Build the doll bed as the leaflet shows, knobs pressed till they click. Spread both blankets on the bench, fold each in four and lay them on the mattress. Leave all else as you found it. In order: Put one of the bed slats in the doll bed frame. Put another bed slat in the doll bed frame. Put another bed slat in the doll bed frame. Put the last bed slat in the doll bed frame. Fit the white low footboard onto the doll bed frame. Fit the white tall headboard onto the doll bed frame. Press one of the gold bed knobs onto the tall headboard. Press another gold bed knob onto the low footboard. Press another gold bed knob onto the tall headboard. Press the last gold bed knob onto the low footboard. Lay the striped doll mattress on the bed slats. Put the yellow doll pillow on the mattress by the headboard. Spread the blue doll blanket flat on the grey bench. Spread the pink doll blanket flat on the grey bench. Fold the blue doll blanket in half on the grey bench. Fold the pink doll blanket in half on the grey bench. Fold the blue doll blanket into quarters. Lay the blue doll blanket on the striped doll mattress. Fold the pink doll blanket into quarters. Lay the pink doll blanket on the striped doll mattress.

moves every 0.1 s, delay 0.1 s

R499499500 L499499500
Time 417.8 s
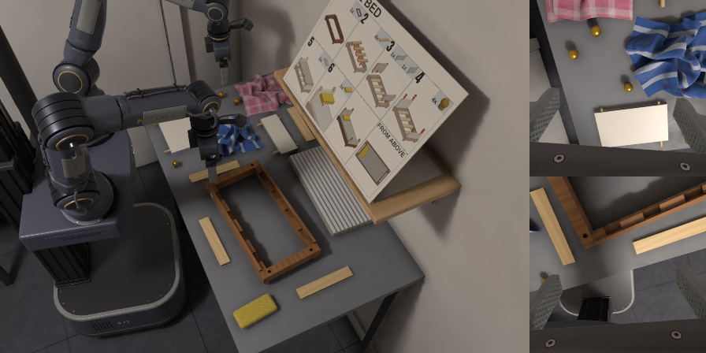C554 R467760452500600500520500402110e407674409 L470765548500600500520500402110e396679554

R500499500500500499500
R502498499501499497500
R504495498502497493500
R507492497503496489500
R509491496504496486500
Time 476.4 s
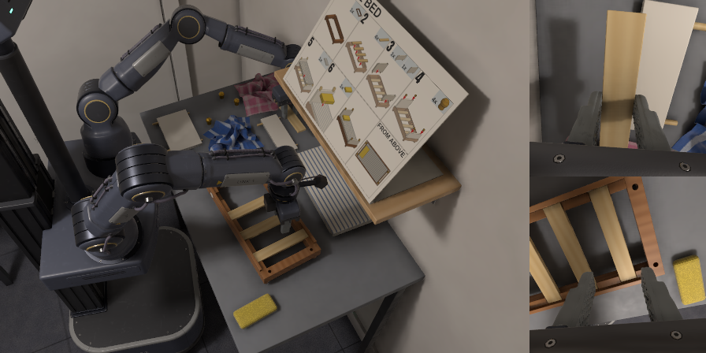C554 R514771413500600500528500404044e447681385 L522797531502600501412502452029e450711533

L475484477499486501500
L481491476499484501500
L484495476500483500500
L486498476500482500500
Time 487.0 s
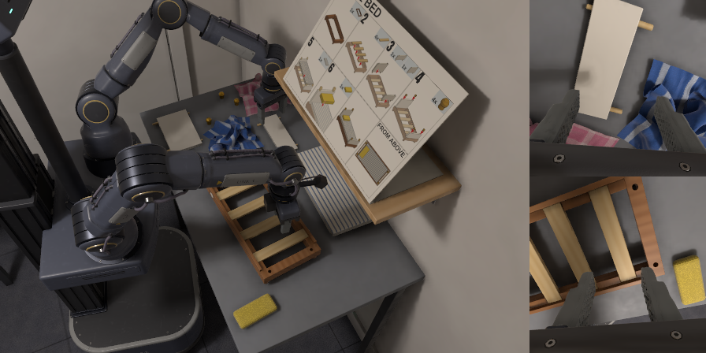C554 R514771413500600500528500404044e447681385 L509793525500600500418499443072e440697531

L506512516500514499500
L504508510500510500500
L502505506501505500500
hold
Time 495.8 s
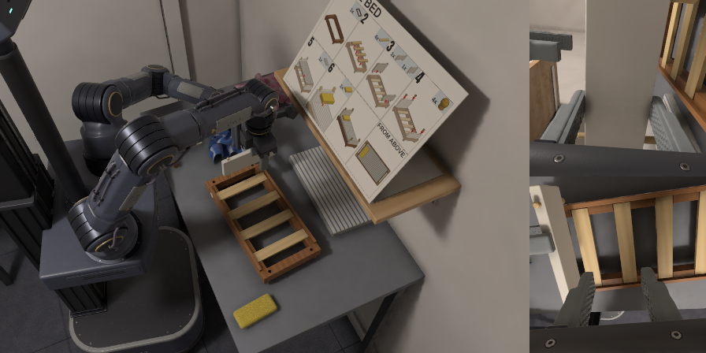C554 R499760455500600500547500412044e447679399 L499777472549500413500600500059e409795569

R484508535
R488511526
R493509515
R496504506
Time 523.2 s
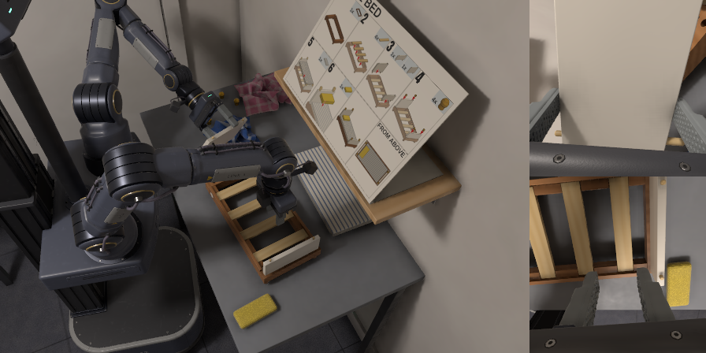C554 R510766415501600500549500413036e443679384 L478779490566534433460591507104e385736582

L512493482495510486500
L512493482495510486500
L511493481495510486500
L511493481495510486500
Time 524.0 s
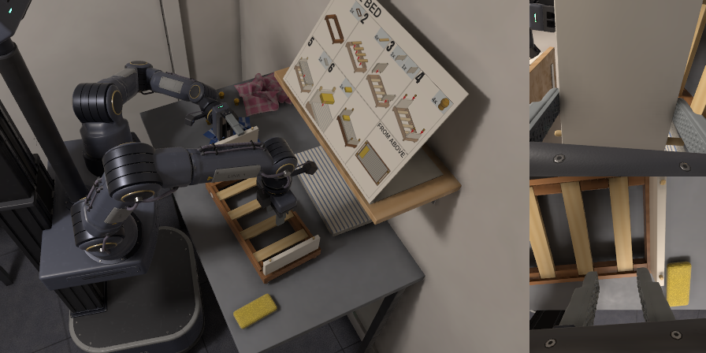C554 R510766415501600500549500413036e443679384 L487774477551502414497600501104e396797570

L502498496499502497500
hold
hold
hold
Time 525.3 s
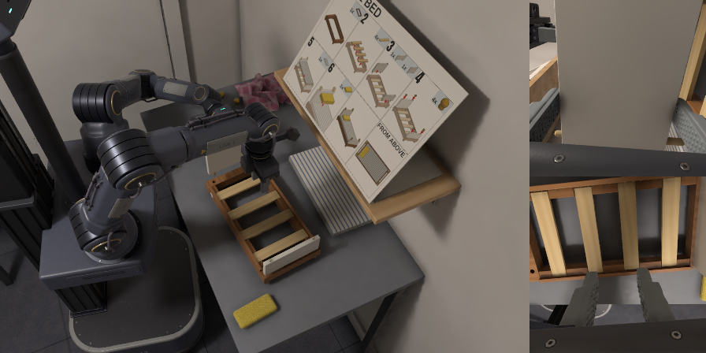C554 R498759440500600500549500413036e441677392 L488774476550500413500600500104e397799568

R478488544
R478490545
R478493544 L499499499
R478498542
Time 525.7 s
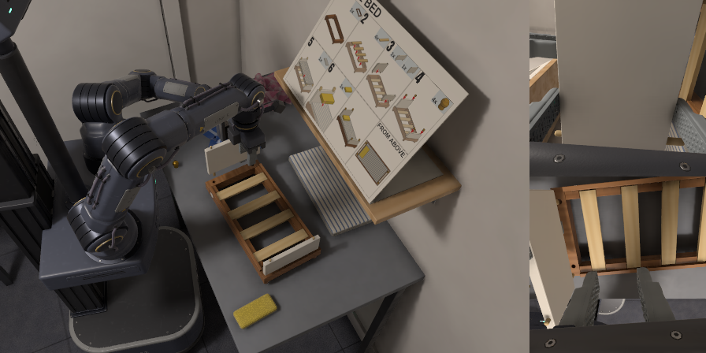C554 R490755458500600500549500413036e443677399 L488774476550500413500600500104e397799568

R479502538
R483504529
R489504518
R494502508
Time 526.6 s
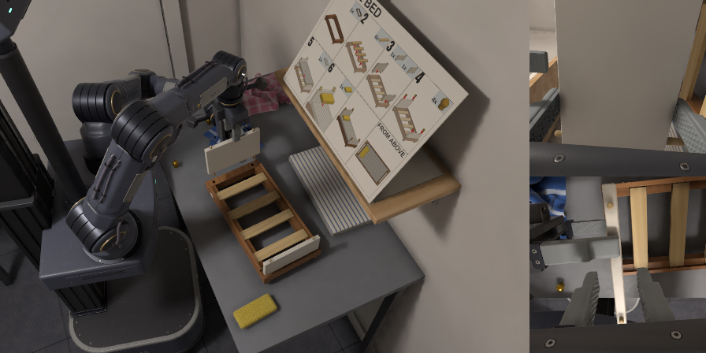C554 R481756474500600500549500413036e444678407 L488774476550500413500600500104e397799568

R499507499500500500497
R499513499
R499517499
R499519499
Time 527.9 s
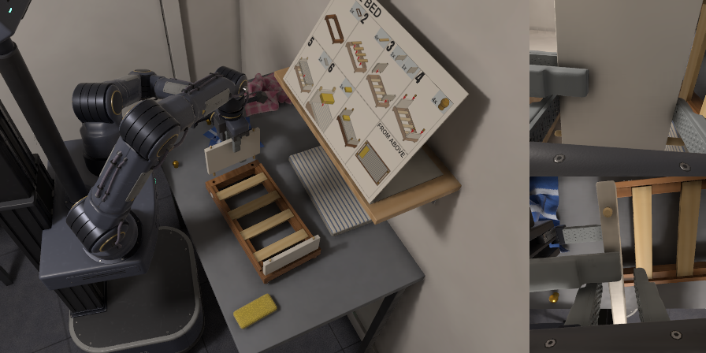C554 R481768474500600500549500413030e447680410 L488774476550500413500600500104e397799568

hold
hold
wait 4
L499499500500500500510
hold
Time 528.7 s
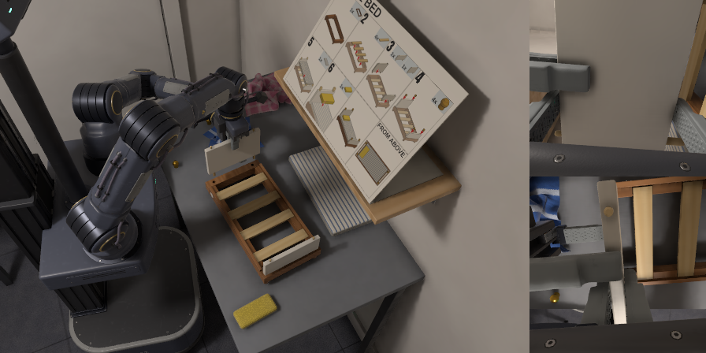C554 R481768474500600500549500413011e447680409 L488774476550500413500600500104e397799569

hold
L499499499
hold
hold
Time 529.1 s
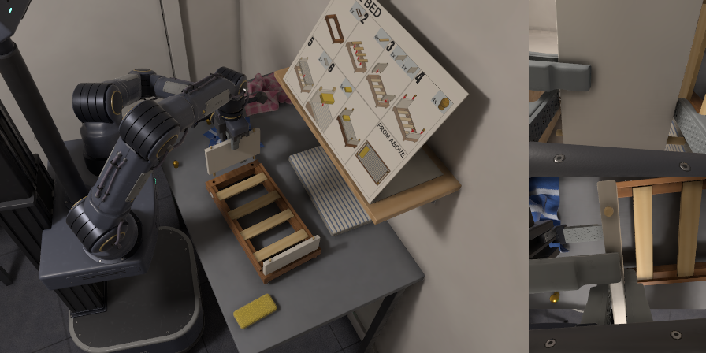C554 R481768474500600500549500413011e447680409 L488774476550500413500600500110e397799569

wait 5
L500500498
hold
hold
L499499499
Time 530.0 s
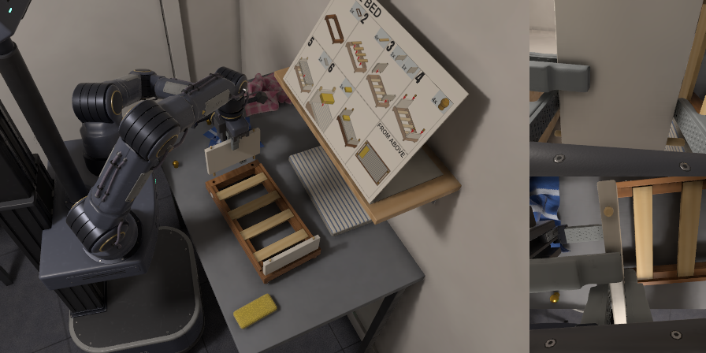C554 R481768474500600500549500413011e447680409 L488774476550500413500600500110e397799569

hold
L498499501
L496499504
L493499510
L491499515
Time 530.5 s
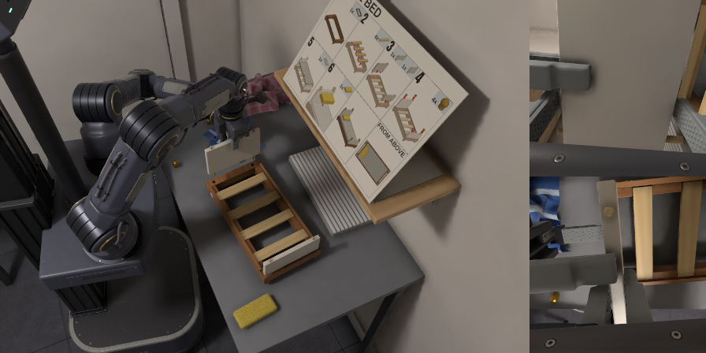C554 R481768474500600500549500413011e447680409 L487774477550500413500600500110e396799569

L489499520
L487499524
L486500527
L486499528
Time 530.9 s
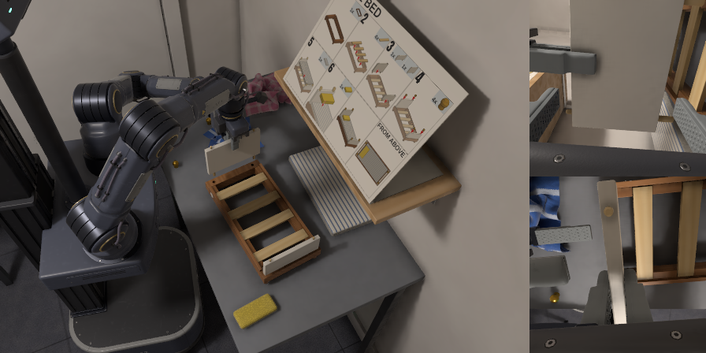C554 R481768474500600500549501413011e447680409 L482774488550500413500600500110e385801568

L489499523
L492499515
L496500506
hold
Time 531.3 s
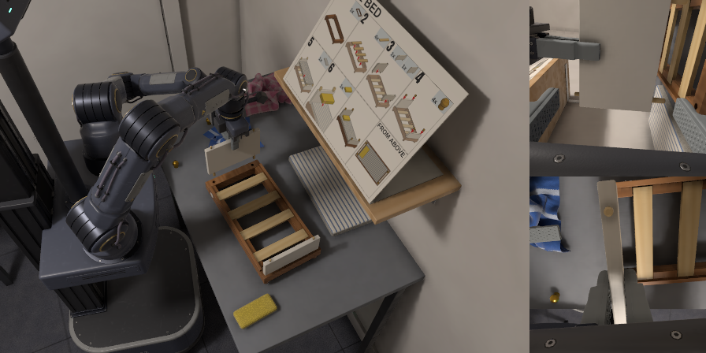C554 R481768474500600500549500413011e447680409 L478774495550500413500600500110e379802568

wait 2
R499501500 L499499499
R498504501
R497509502
R496513503
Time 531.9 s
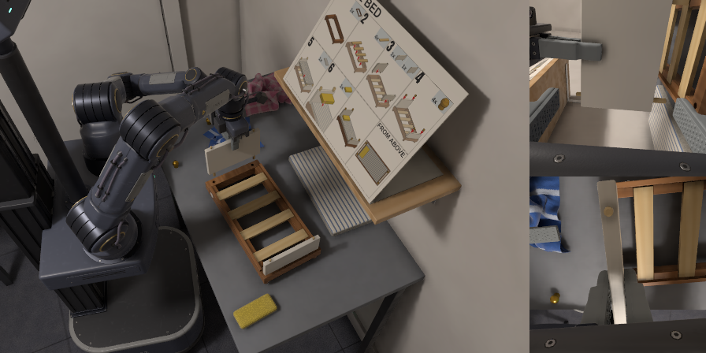C554 R481769474500600500549500413011e447680410 L478774495550500413500600500110e379802568

R497514503
R497513502
R498511500
R498509499
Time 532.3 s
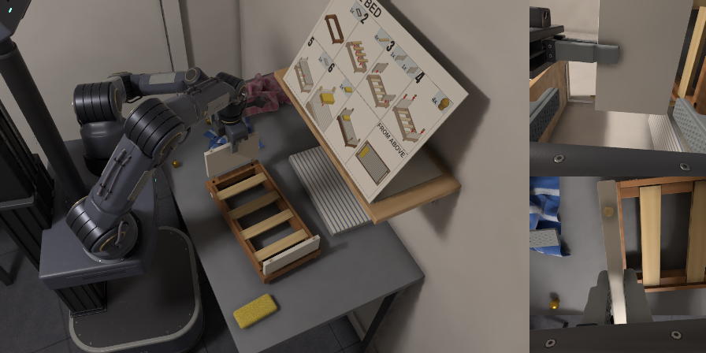C554 R480775476500600500550500413011e449682413 L478774495550500413500600500110e379802568

R499506499
R499503499
R500501499
hold
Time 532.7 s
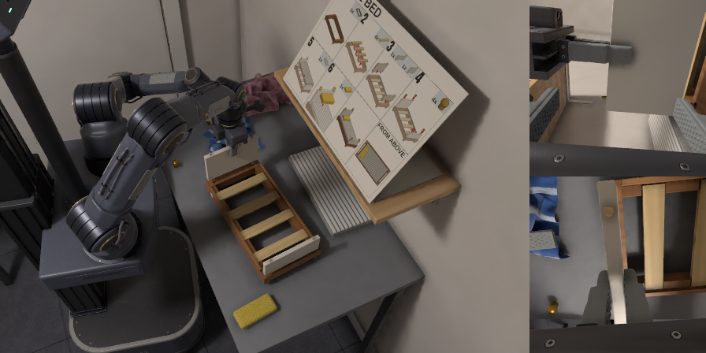C554 R480778476500600500549500413011e450682413 L478774495550500413500600500110e379802568

hold
R499499499
hold
hold
R499498499
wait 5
R499500498
R499501498
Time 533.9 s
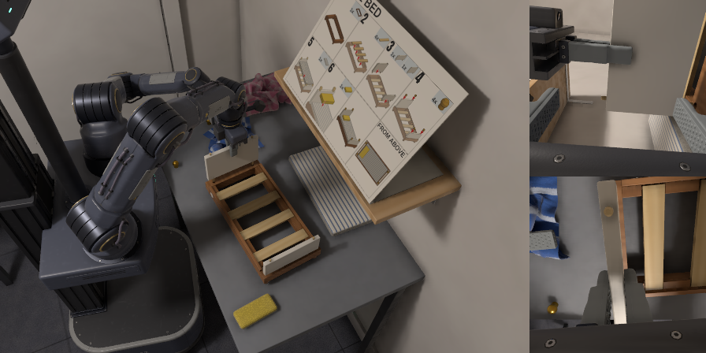C554 R480778476500600500549500413011e450682413 L478774495550500413500600500110e379802568

R500502498
R500502499
R499503499
R499503499
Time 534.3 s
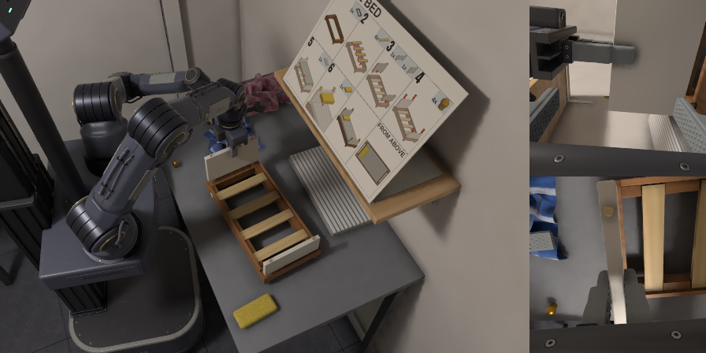C554 R480779476500600500549501413011e450682414 L478774495550500413500600500110e379802568

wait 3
R499501499
hold
hold
R499502499
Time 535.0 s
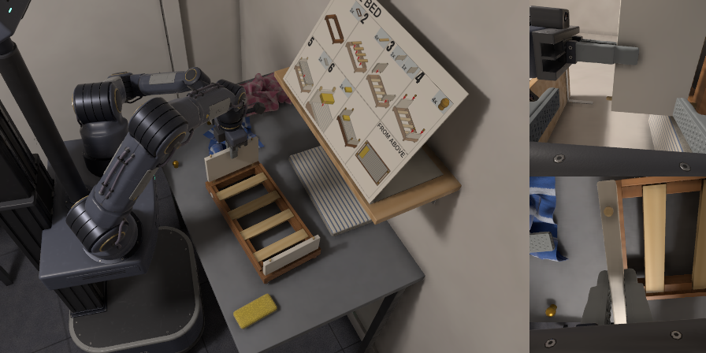C554 R480780476500600500549501413011e450682414 L478774495550500413500600500110e379802568

R499504499
R499506499
R499507498
R499508498
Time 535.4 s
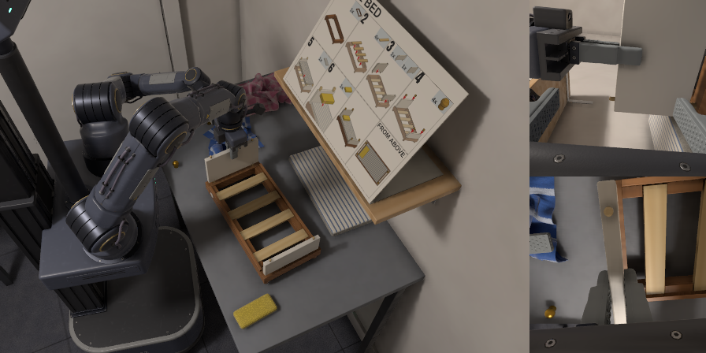C554 R480781476500600500550500413011e451683414 L478774495550500413500600500110e379802568

R499508498
R499507499
R499506499
R499506499
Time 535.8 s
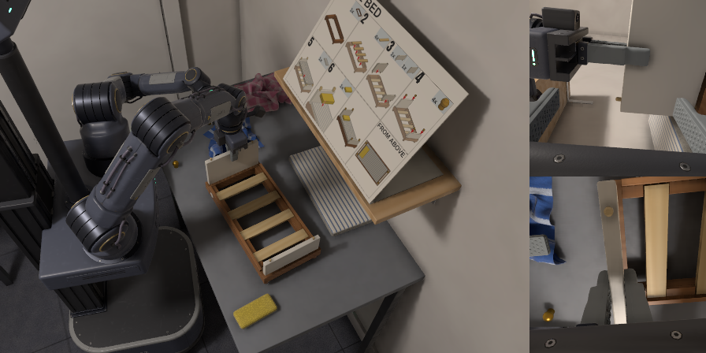C554 R480783476500600500549500413011e451683415 L478774495550500413500600500110e379802568

R499505498
R499506498
hold
hold
R499507498
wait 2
R499506498
R499505498
R499503498
R499502498
R499501498
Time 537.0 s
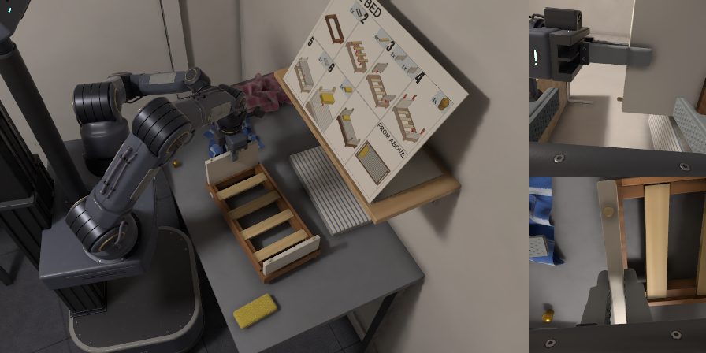C554 R480784476500600501550501413011e451684415 L478774495550500413500600500110e379802568

R499500499
hold
hold
R499500499499500500524
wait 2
R499500498500500500500
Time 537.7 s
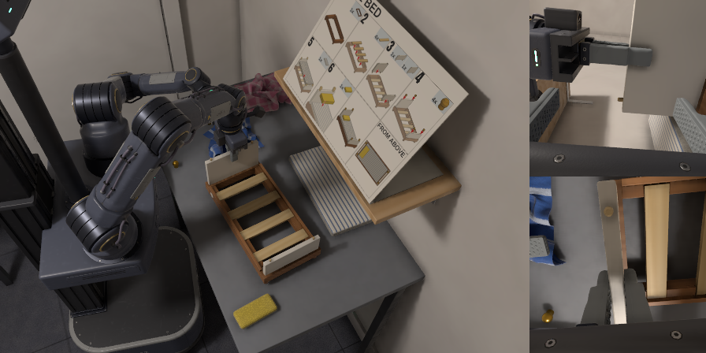C554 R480784476500600500550500413014e451684416 L478774495550500413500600500110e379802568

hold
hold
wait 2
R500494499
R499489499
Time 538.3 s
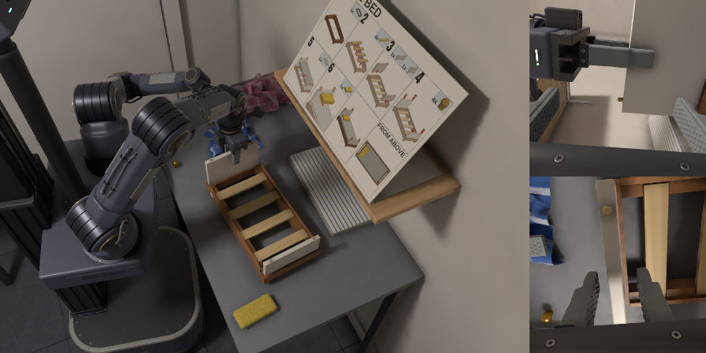C554 R480784476500600500549500413035e451684415 L478774495550500413500600500110e379802568

R499480499
R499474499
R500470499
R500471499
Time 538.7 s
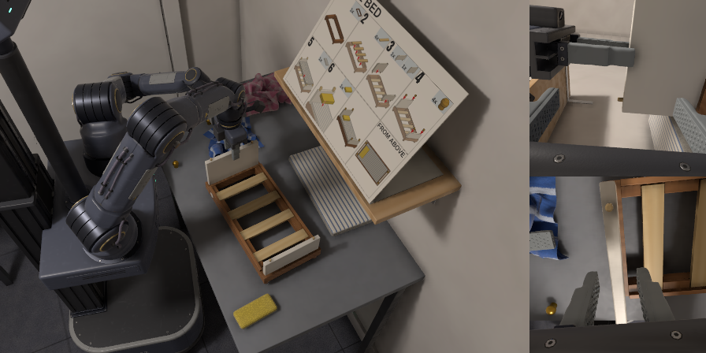C554 R480775476500600500550500413035e448681412 L478774495550500413500600500110e379802568

R499477499
R499485499
R499492499
hold
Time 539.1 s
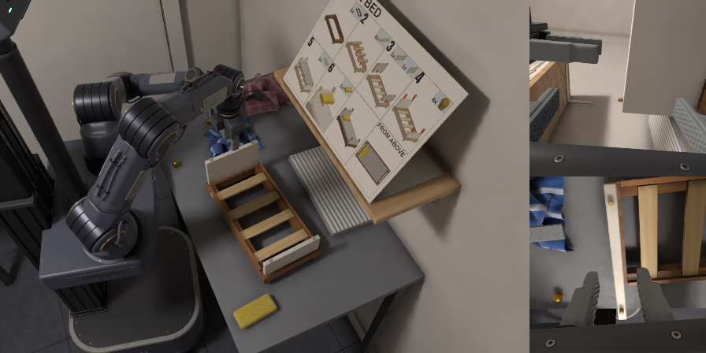C554 R480767476500600500549500413035e446680411 L478774495550500413500600500110e379802568

hold
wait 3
R500501499
hold
hold
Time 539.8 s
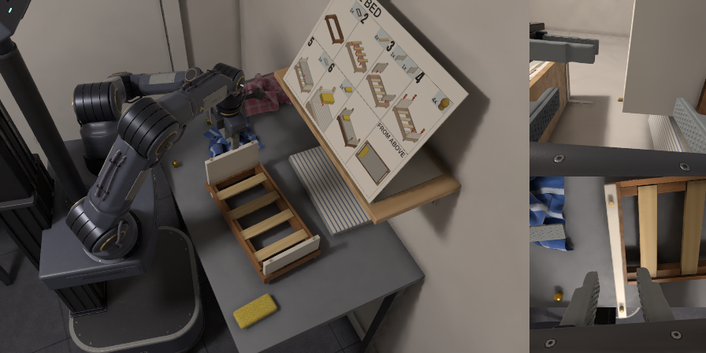C554 R480767476500600500550500413035e446680411 L478774495550500413500600500110e379802568

hold
L499500502501499501500
L499500506501497504495
L498501512502494508500
L498502517503492511492e484477513
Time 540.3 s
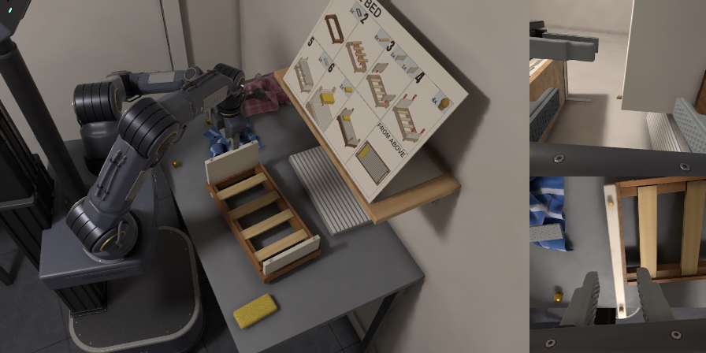C554 R480767476500600500549500413035e446680411 L478774496551502414497600501110e378800569

L497503521504491513500
L497503522504490513491
L496503522504490514500
L496503523504489514496
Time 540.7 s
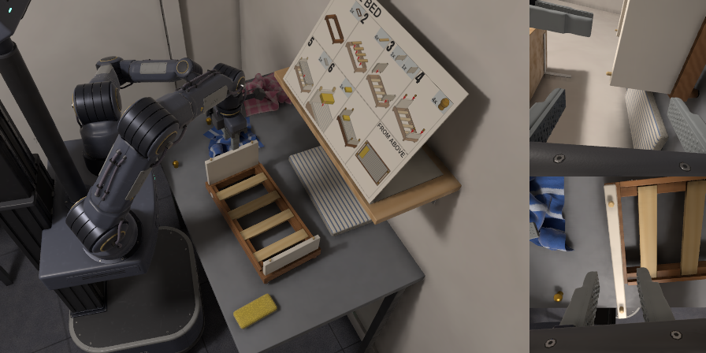C554 R480767476500600500549500413035e446680411 L477776505560515421480598504098e371789574

L496503522504490514500
L497503522504490514496
L496503522505490513500
L496503523505490513497
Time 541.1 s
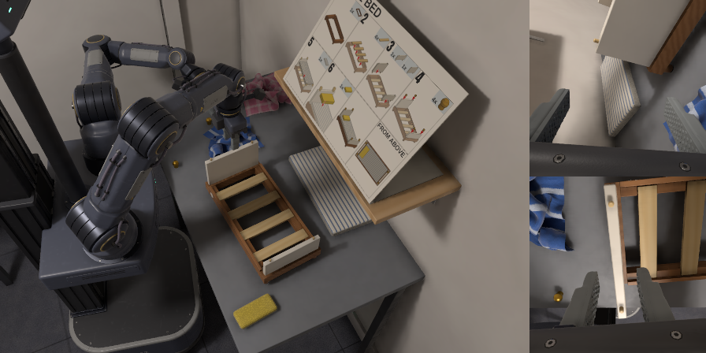C554 R480767476500600500549500413035e446680411 L476777514566532432460591504090e364771579

L495503523504490514500
L495503523504490514496
L495503523504490514500
L495503523504489514496
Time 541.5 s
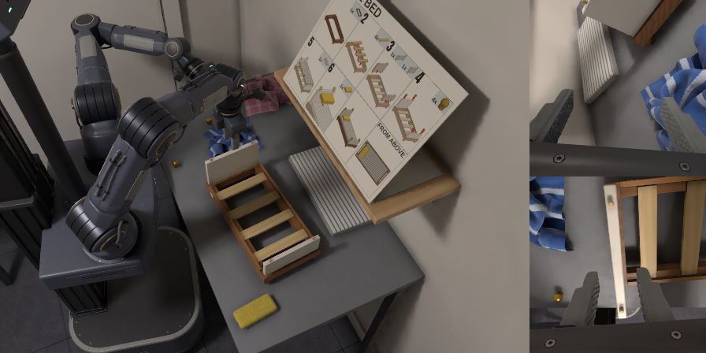C554 R480767476500600500549500413035e446680411 L474779524567549444442582503083e360752580

L495503523504490514500
L494504522505490514496
L495507521505490513500
L496509521504490514495
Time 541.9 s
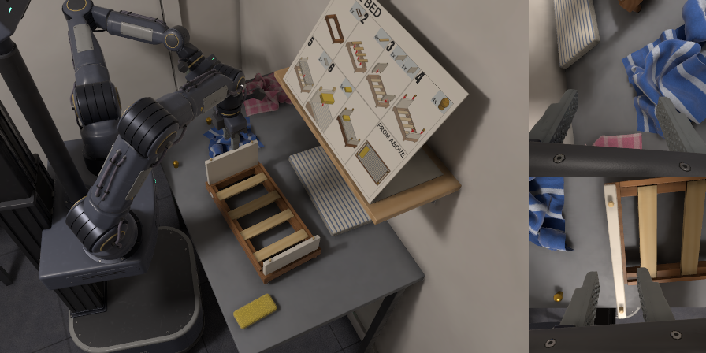C554 R480767476500600500549500413035e446680411 L472781535562567458426567496075e360731577

L496511521504490514500e512472494
L496511520504490514495e514474494
L496511520505489514500e516474493
L496511520504489514495e518475493
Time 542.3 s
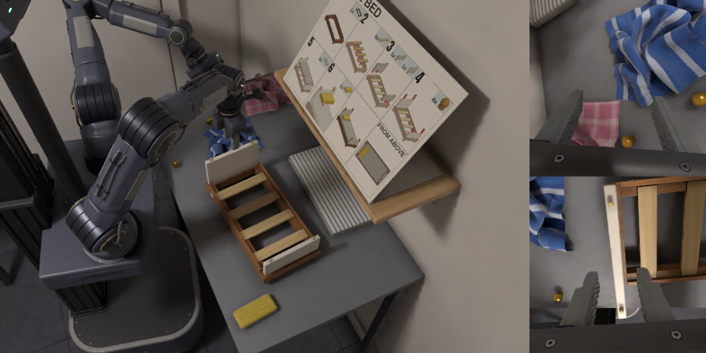C554 R480767476500600500549500413035e446680411 L470786544552580470415551488065e365720575

L496511520504490514500
L496511520504490514495
L495511519505490514500
L495510519505490514495
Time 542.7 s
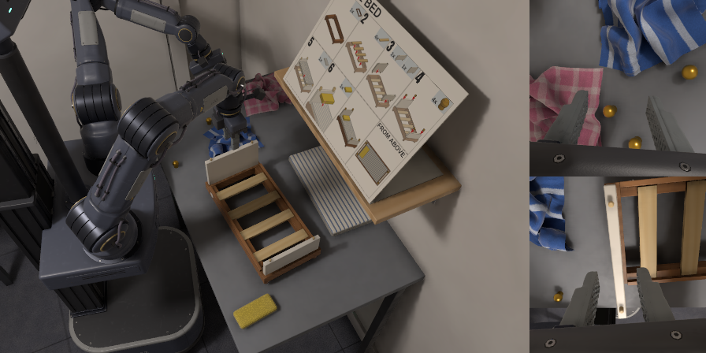C554 R480767476500600500549500413035e446680411 L469790551541589480409537478055e371713573

L495509519505490514500
L495509519504490514496
L495509519504490514500
L495510519504490513495
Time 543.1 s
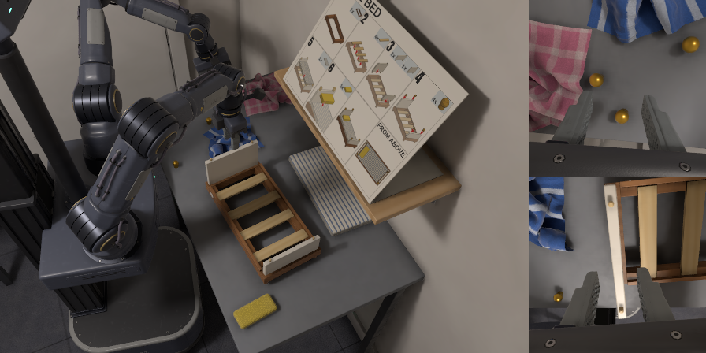C554 R480767476500600500549500413035e446680411 L467795561521597492408517465046e383709572

L495509518505490513500
L495509517504491513500
L496506512503493510500
L497504508502495506500
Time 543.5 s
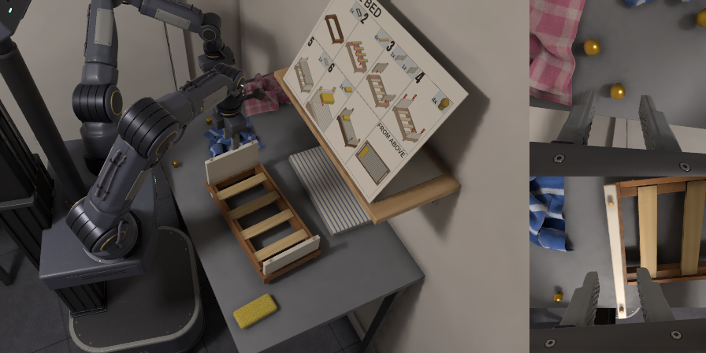C554 R480767476500600500549500413035e446680411 L465799568504600498412503453041e391710572

hold
hold
L499499499
Le500504502
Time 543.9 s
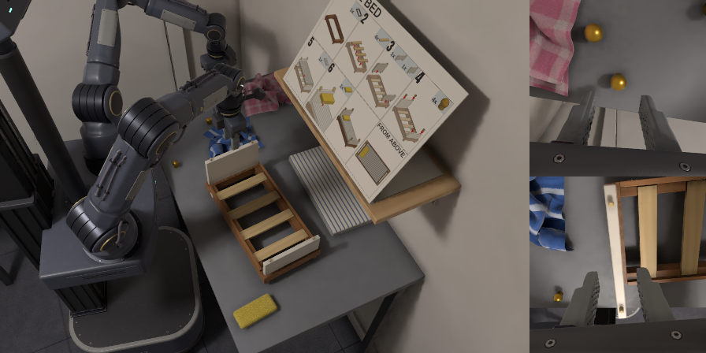C554 R480767476500600500549500413035e446680411 L465800570501600500413500451041e392710572

hold
hold
R496499500500502500500
R492499502500505500500
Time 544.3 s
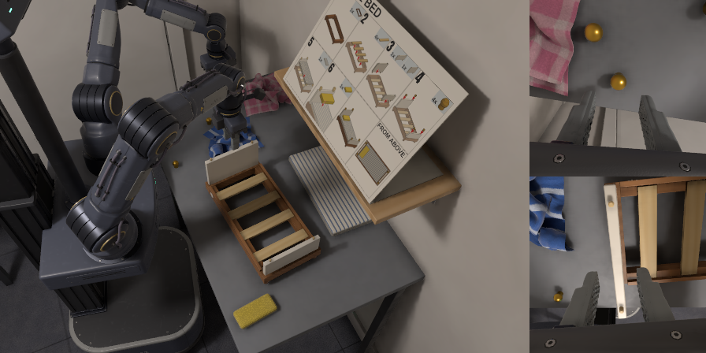C554 R480767476500600500549500413035e446680411 L465800570501600500413500451041e392711572

R486499505500510500500
R481499508500514500500
R478499509500517500500
R477499509500518500500
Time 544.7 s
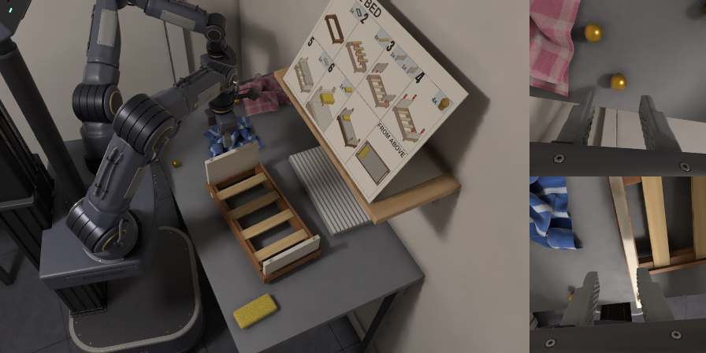C554 R473767479500600500532500405035e443678413 L465800570501600500413500451041e392711572

R476500510501518500500
R476500510501518500500
R477500510500518500500
R477500509500518500500
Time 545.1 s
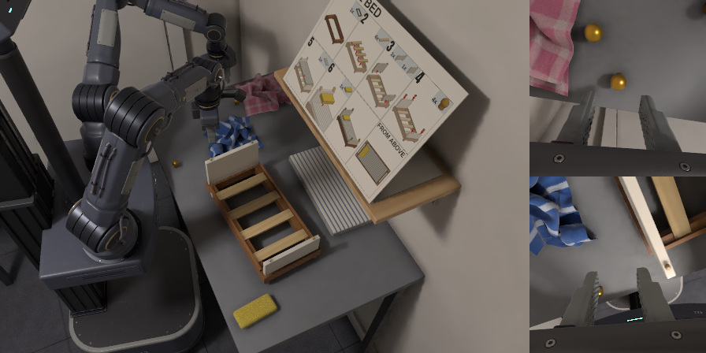C554 R464767483500600500507500400035e438677416 L465800570501600500413500451041e392711572

R478503508500518500500
R479505506500518500500
R480508505500518500500
R481509504500518500500
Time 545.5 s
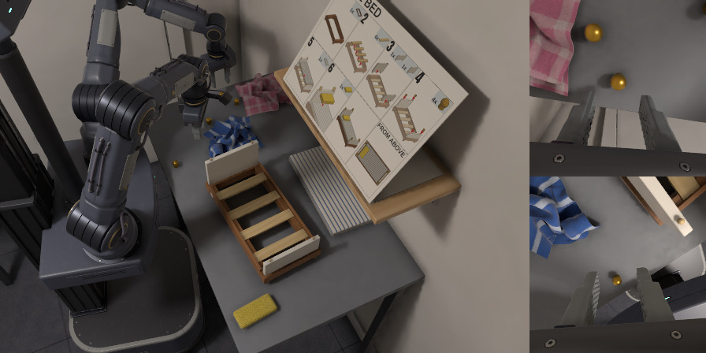C554 R455769487500600500481500402035e434676419 L465800570501600500413500451041e392711572

R482510504500517500500
R481510503500517500500
R481510503500518500500
R481510503500518500500e494500508
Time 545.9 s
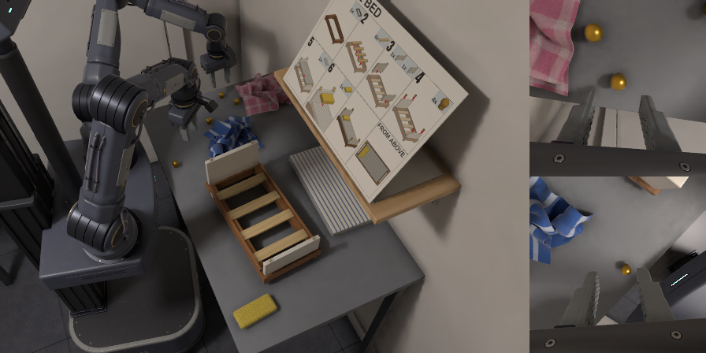C554 R447774488500600499457499410035e430675423 L465800570501600500413500451041e392711572

R482510504501518500500
R482511504501518500500
R481512504500518500500
R482514503500518500500
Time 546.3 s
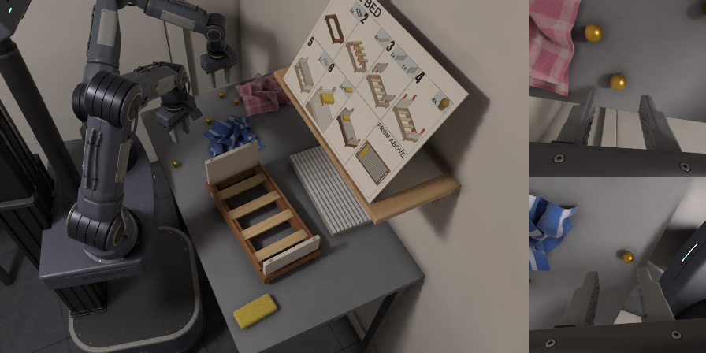C554 R441778490500600500438500422035e428675426 L465800570501600500413500451041e392711572

R484521502500517500500
R487528501500516500504
R489537501500515500500
R491540500500514500500
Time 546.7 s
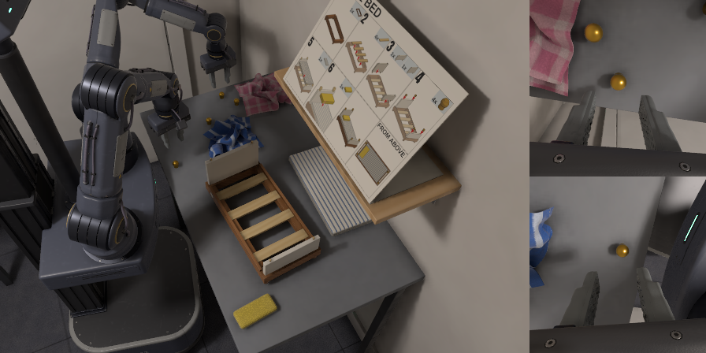C554 R435790491500600500419499441039e423678435 L465800570501600500413500451041e392711572

R493533500500511499500
R496520500501507499500
R498509500501503500500
hold
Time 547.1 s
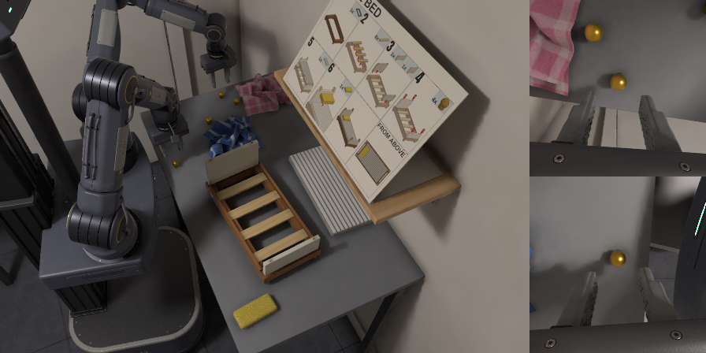C554 R433800492500600500413500451039e422681442 L465800570501600500413500451041e392711572

hold
R499499499
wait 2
R499506499 L500505499500500501497
R499513499500500500496 L500512498500500501494
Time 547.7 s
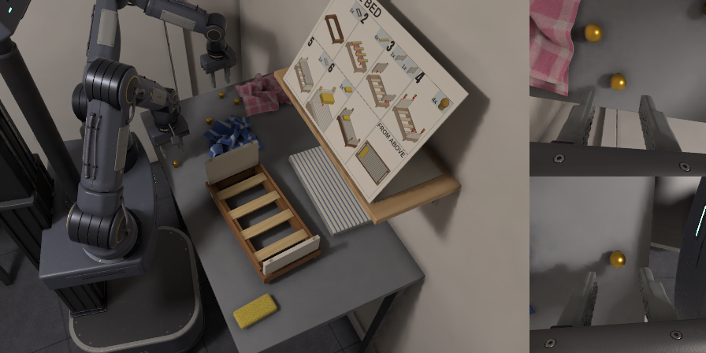C554 R433800492500600500413500451039e422681442 L465800570501600500413500451041e392711572

R499520498 L500520497
R499523499 L499523497
R499523499 L499523498
R500521499 L499520499
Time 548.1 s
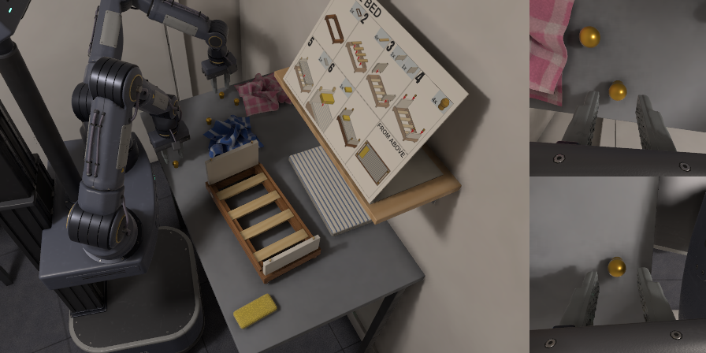C554 R433809492500600500413500451035e424686449 L465808569500600500413499451035e395716575

R500515499 L500514499
R500510499 L499509499e501509504
R499503499 L499503499
hold
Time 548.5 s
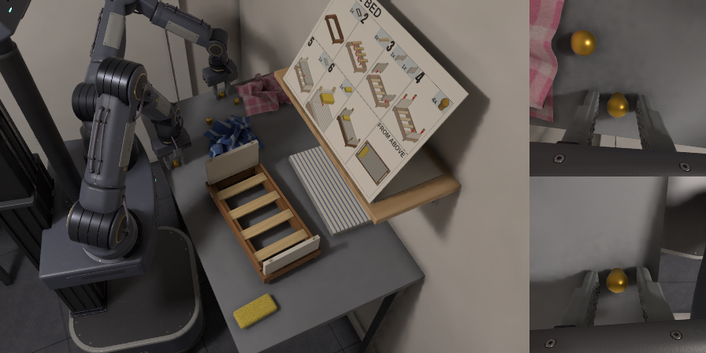C554 R433814492500600500413500451035e424688452 L465814569500600500413500451035e396719576

hold
hold
R500500499500500500464 L500499499500500499465
hold
hold
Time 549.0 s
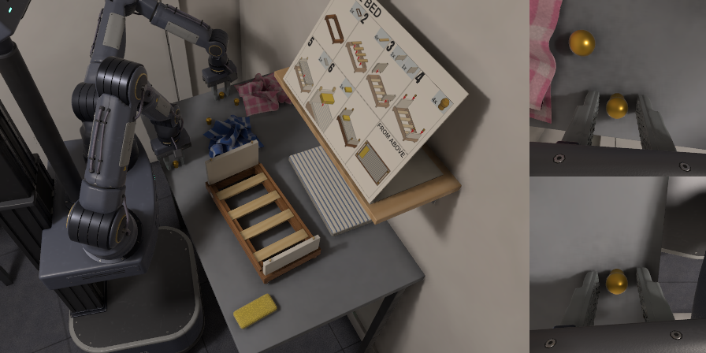C554 R433814492500600500413500451035e424688452 L465814569500600500413500451035e396719576

R499499499
hold
hold
hold
